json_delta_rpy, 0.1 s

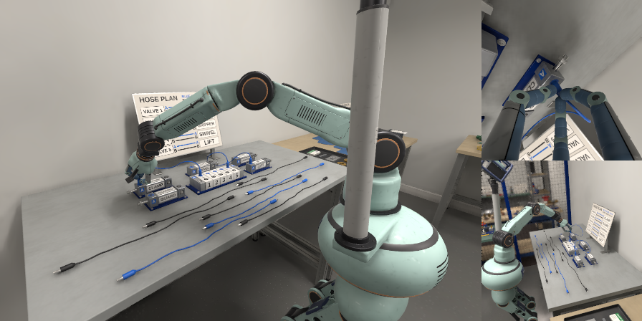R 617 458 929, 63 2 -77, 76 20 62, 6, tips 0 -18 147, 7 2 142, -7 2 142. Base. Camera -249 714 1321, 69 -63 -36, -66 -75 3

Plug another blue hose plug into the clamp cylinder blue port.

{"arm": {"position": {"x": 0.6, "y": 0.4, "z": 2.1}, "grip": 0.02}}
